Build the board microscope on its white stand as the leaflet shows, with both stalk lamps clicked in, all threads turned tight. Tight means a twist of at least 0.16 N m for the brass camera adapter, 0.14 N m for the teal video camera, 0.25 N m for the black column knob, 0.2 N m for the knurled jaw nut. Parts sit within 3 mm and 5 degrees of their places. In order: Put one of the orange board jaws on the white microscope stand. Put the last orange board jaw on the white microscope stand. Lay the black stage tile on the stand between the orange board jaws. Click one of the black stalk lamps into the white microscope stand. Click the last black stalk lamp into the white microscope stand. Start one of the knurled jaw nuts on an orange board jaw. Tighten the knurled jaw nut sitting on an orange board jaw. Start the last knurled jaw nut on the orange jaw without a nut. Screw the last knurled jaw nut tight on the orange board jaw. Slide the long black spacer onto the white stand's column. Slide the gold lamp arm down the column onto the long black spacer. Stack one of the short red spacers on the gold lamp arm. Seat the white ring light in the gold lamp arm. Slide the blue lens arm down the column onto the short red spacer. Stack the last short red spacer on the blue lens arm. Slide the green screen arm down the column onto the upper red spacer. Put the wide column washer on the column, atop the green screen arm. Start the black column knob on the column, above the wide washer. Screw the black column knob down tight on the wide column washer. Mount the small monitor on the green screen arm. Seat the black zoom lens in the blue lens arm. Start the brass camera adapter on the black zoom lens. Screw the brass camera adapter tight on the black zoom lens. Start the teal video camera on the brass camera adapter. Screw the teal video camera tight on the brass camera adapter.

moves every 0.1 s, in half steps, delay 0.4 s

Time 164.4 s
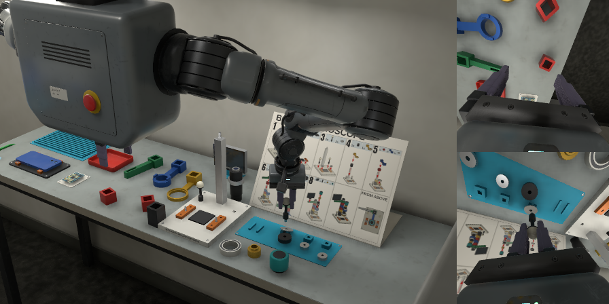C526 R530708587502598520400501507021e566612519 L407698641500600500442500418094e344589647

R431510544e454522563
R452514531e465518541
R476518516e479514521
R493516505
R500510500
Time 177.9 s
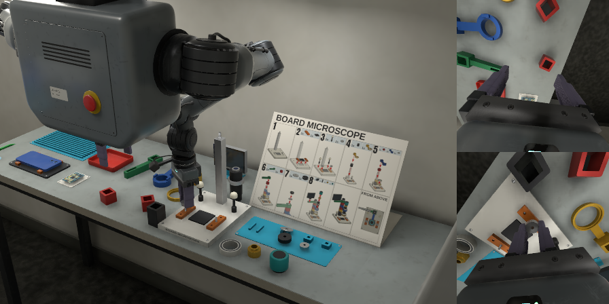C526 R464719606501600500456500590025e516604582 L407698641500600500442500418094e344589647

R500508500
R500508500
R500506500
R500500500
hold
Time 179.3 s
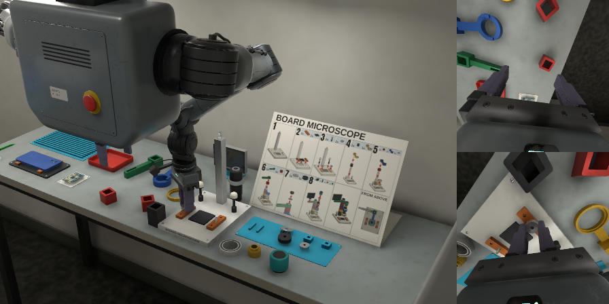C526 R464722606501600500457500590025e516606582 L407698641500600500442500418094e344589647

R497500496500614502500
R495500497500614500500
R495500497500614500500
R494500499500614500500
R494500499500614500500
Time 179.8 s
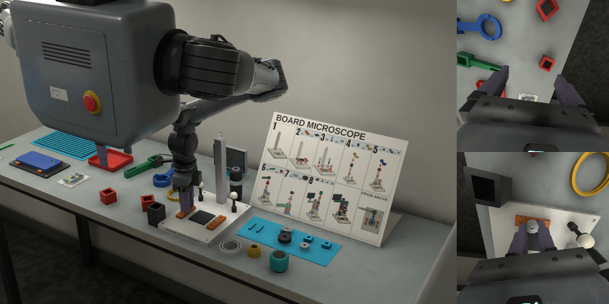C526 R464722605500600500535500594025e520614577 L407698641500600500442500418094e344589647

R494500501500614502500
R494500503500614502500e496524484
R494500503500614500500e493512495
R495500505500614500500e496502501
R497500505500614500500e497498505
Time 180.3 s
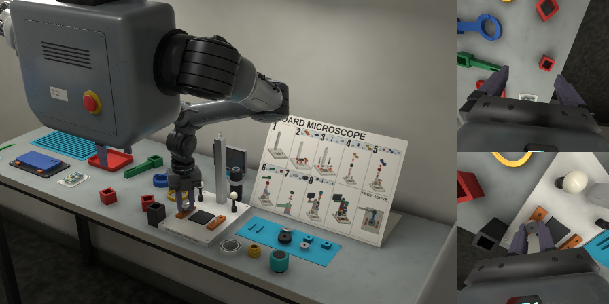C526 R462722604500600500600500500025e521628569 L407698641500600500442500418094e344589647

R497500505500614500500e496504501
R499500506500614500500e496502501
R499500506500614500500e496500501
R501500506500614500500e498502500
R503500506500614500500e498498502
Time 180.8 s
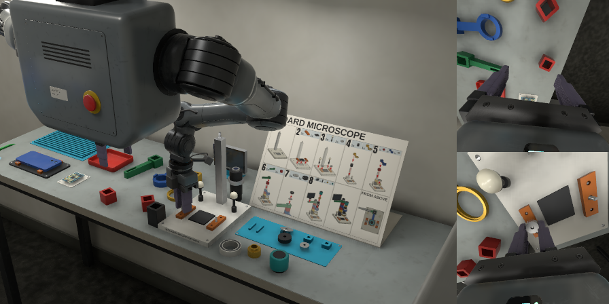C526 R461722605500600500555500417025e520629568 L407698641500600500442500418094e344589647

R503500506500614500500e498500500
R505500503500616500500e500504498
R505500503500614500500e502500500
R504500501500614500500e502498500
R504500501500608500510e502500498
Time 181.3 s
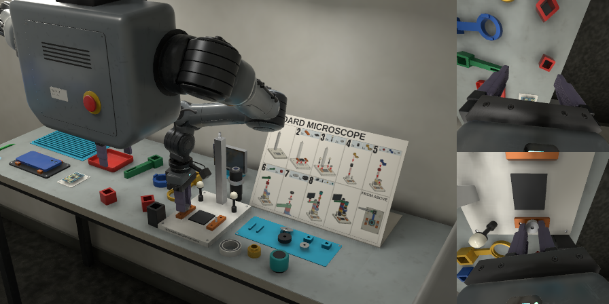C526 R461722606500600500451500413025e519629569 L407698641500600500442500418094e344589647

R502500500500572500500
hold
R498500500500464500500
R496500499500412500500e499472520
R494500499500392500500
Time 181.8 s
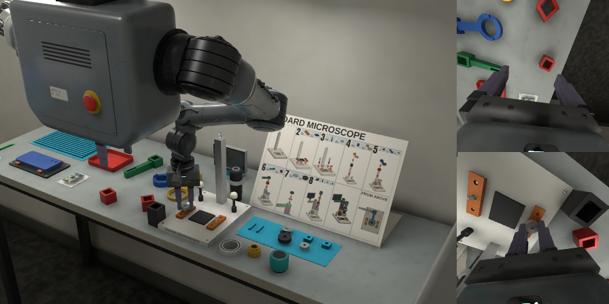C526 R462722607500600500400500502025e520629568 L407698641500600500442500418094e344589647

R496500499500388500500
R495500497500388500500e497464525
R497500494500390500500
R497500494500390500500
R497500494500388500500e491460523
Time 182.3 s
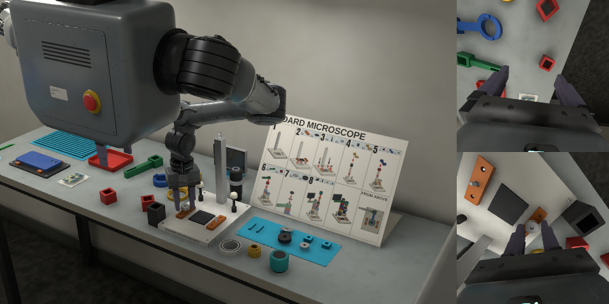C526 R462722607500600501408500462035e519625571 L407698641500600500442500418094e344589647

R501500494500388500500
R501498496500388500500
R503500495500390500500e492472513
R503500495500390500500e499490504
R503500495500388500500e500494502
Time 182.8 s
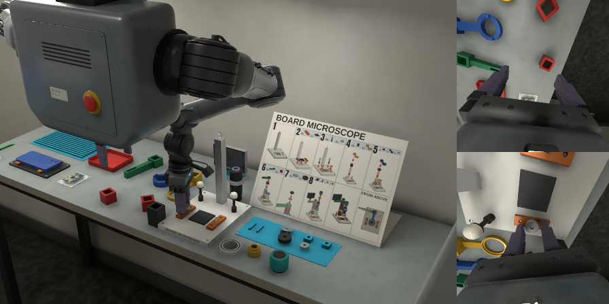C526 R461722606500600501490501400035e518615577 L407698641500600500442500418094e344589647

R505500495500388500500e502494502
R506500499500388500500e502498500
R506500501500388500500e504502497
R506500501500388500500e500496502
R506500501500388500500e500496502
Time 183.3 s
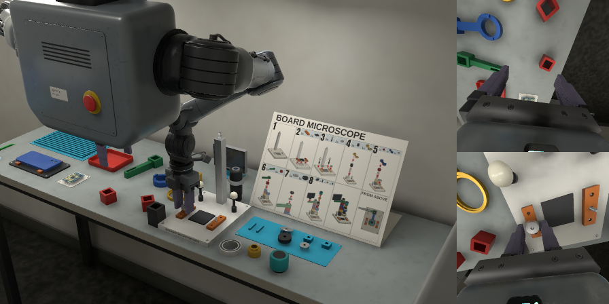C526 R462722604500600500583500444035e517609580 L407698641500600500442500418094e344589647

R505500503500390500500e502500500
R503500506500390500500e502504498
R503500504500388500500e500500500
R503500504500388500500e498496502
R501500506500388500500e498500500
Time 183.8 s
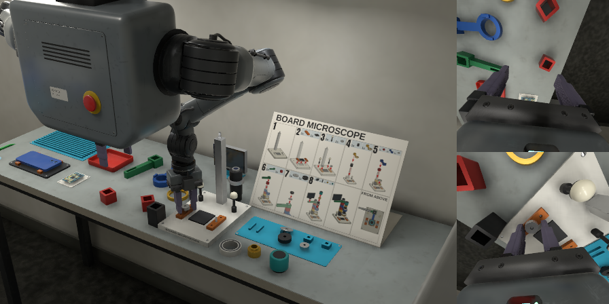C526 R463722604500600500583500556035e517608581 L407698641500600500442500418094e344589647

R499498506500388500478e498500500
R497500506500388500500
R499500504500396500500
R498500502500436500500
R498500502500478500500
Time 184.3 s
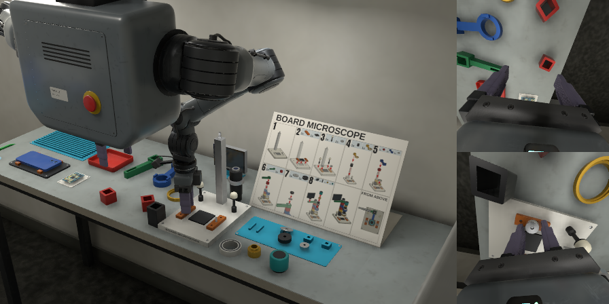C526 R464722606500600500501500600035e517608581 L407698641500600500442500418094e344589647

hold
hold
hold
hold
R500500498500548500500
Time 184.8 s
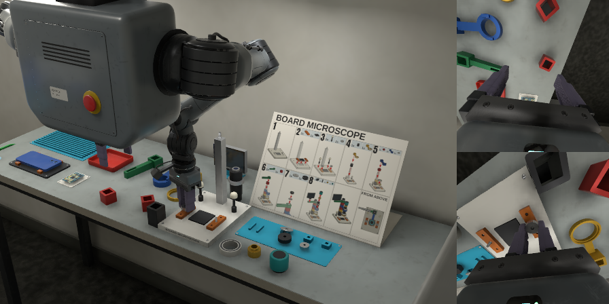C526 R464722607501600500435501576024e513603583 L407698641500600500442500418094e344589647

R501500496500596500500
R501500496500610502500
R499500496500610500500
R499500496500610500500
R497500496500612502500
R497500496500610500500
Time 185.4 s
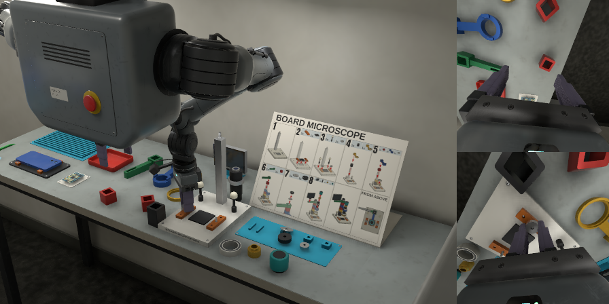C526 R464722606501600500476500597023e516607581 L407698641500600500442500418094e344589647

R495500497500610500500
R496500499500610500500
R496500499500610500500
R494500501502610500500
R494500501500610500500
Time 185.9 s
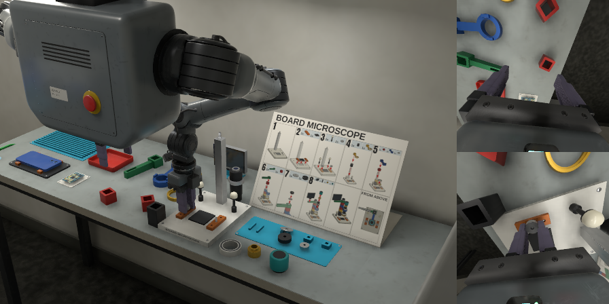C526 R463722604500600499580500560023e521621573 L407698641500600500442500418094e344589647

R494500503500610500500e496518488
R494500503500612500500e496502499
R496500503500610500500e496502501
R497500505500610500500e496500503
R499500504500610500500e496502503
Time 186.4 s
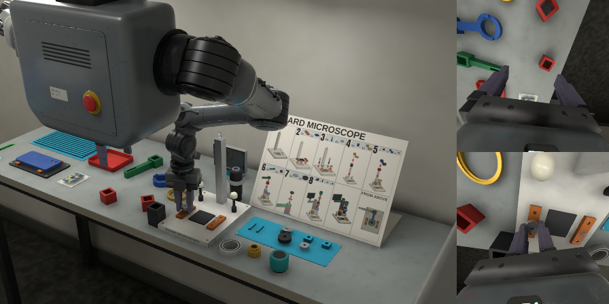C526 R462722604500600500595500469023e521629568 L407698641500600500442500418094e344589647

R499500504500610500500e496504499
R501500506500612500500e496502501
R501500506500610500500e496500501
R503500504500610500500e498502500
R503500504500610500500e498500500
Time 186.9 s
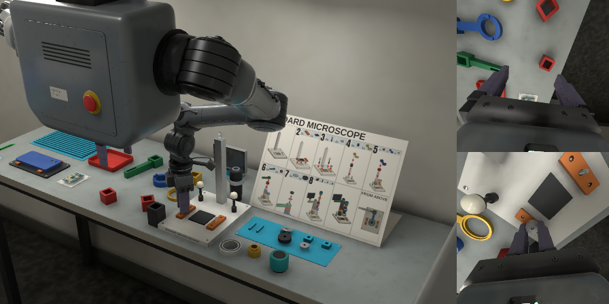C526 R461722606500600500508500400023e520630568 L407698641500600500442500418094e344589647

R505500503500610500500e498502500
R505500503500612500500e500500500
R504500501500612500500e503496504
R504500501500604500511e502502498
R502500500500570500500
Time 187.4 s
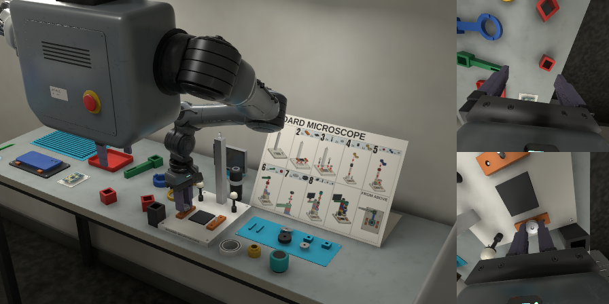C526 R462723607500600501417500444023e519630568 L407698641500600500442500418094e344589647

hold
R498500500500464500500
R496500501500412500500
R496500499500392500500e500464526
R495500497500388500500
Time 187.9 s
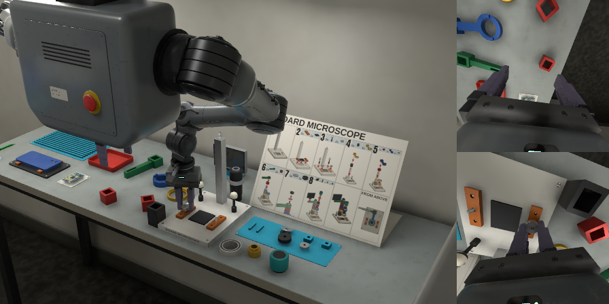C526 R463723607501600500401500515029e519631567 L407698641500600500442500418094e344589647

R495500497500388500500
R497500494500388500500
R497498494500388500500e493460525
R499498496500388500500
R499500496500388500500
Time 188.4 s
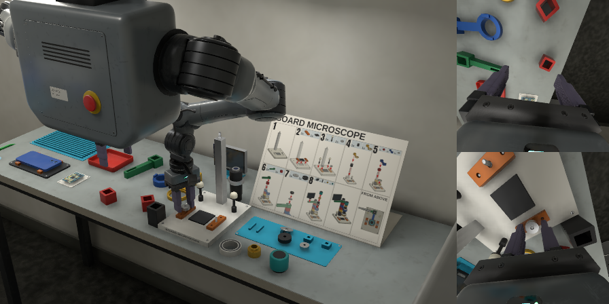C526 R461723607500600501425501434034e519624572 L407698641500600500442500418094e344589647

R501500494500390500500
R501500496500390500500
R504500497500388500500e495480509
R503500495500388500500e500492502
R505500495500388500500e504498499
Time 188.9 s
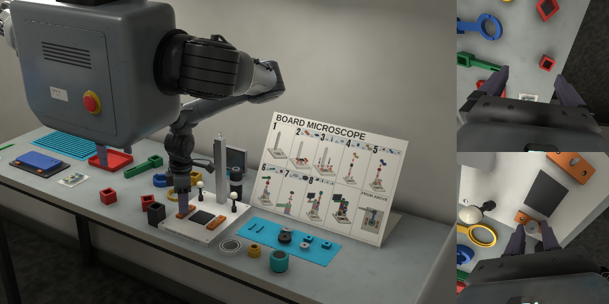C526 R461723605500600501522501403034e518614578 L407698641500600500442500418094e344589647

R506500499500388500500e504498499
R506500501500390500500e502498500
R506500501500390500500e500496502
R506500501500388500500e504498499
R504500501500388500500e500502500
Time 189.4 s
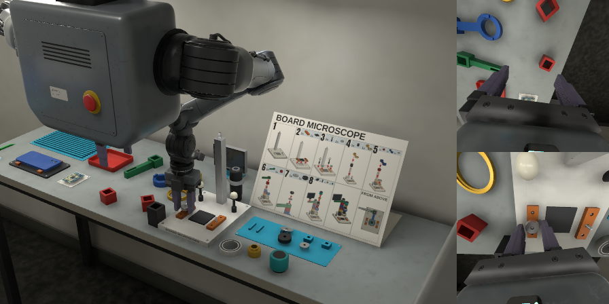C526 R462723604499600500596500474034e517609580 L407698641500600500442500418094e344589647

R503500504500388500500e502502498
R503500506500388500500e498496502
R503500506500388500500e498494502
R501500506500388500500e498500500
R499500506500388500478e500504498
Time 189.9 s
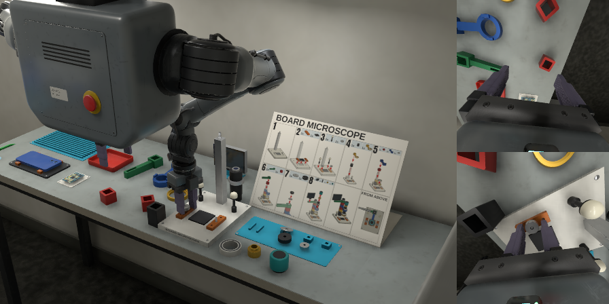C526 R464723605500600499569500572034e517609580 L407698641500600500442500418094e344589647

R497500505500390500500
R499500504500396500500e484474514
R499498504500436500500
R500500500500478500500
hold
